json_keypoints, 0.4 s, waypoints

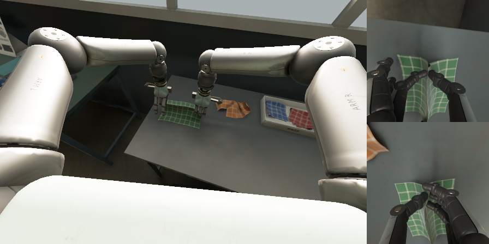R 578 -55 886, 1 0 -100, -98 20 -1, 0, tips 0 -8 144, 23 -2 145, 0 10 147, -23 1 145. L 624 164 888, 1 0 -100, 98 -20 1, 0, tips 0 9 145, 23 -78 145, 0 -8 146, -23 -78 145. Base. Head 5 56. Camera 127 7 1442, 55 5 -83, 9 -100 0
{"right": {"points": [576.7, -54.9, 1005.8, 587.4, -57.0, 885.9, 567.6, -52.9, 885.8], "thumb": [0.0, -8.3, 144.3], "index": [23.0, -2.4, 144.5], "middle": [0.0, 9.7, 147.0], "ring": [-23.0, 1.2, 145.3]}, "left": {"points": [622.5, 164.0, 1007.5, 633.7, 162.0, 887.7, 614.1, 166.0, 887.4], "thumb": [0.0, 9.1, 144.9], "index": [23.0, -77.6, 145.0], "middle": [0.0, -7.9, 146.4], "ring": [-23.0, -77.5, 144.8]}, "base": [0.0, 0.0, 0.000], "head": [0.086, 0.978]}

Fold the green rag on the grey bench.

{"right": {"points": [572.9, -81.7, 1041.4, 583.4, -83.8, 921.5, 563.7, -79.5, 921.4], "thumb": [0.0, 0.6, 140.2], "index": [23.0, -2.2, 144.4], "middle": [0.0, 2.8, 144.6], "ring": [-23.0, -0.8, 144.6]}, "left": {"points": [621.0, 137.6, 1043.3, 632.3, 135.4, 923.4, 612.2, 139.7, 923.2], "thumb": [0.0, -1.6, 140.1], "index": [23.0, -78.1, 145.3], "middle": [0.0, 7.2, 139.8], "ring": [-23.0, -77.6, 144.7]}, "base": [0.0, 0.1, 0.001]}
